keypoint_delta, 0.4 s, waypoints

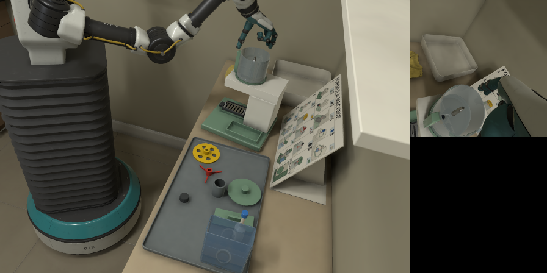R 231 523 1076, -1 100 0, 95 1 32, 96, tips 16 -12 123, 24 106 124, 6 106 125, -10 40 66, -22 39 60. Base. Camera 1633, 7 67 74, 99 -11 0

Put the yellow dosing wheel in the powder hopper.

R486500457530500509474499493t500522502i500481501m500482500r500500500l500499500 B500500500
